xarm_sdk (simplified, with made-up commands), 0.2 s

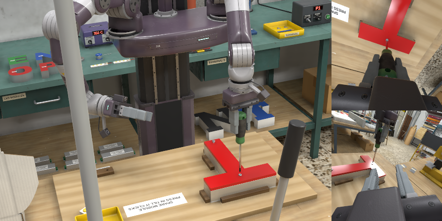R 381 -218 1109, 67 74 -7, 66 -55 50, 38. L 547 27 1102, 2 0 -100, -16 99 -1, 31. Base. Camera 1752 -547 1854, -85 25 -46, 30 95 -5
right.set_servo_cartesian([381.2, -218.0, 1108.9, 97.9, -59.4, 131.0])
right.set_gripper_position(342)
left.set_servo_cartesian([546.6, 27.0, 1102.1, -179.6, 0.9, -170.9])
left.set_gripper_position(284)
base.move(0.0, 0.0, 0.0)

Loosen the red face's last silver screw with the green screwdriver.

right.set_servo_cartesian([381.0, -218.0, 1108.9, 97.8, -59.4, 131.0])
left.set_servo_cartesian([545.8, 27.7, 1092.3, -179.5, 1.0, -170.9])
left.set_gripper_position(200)
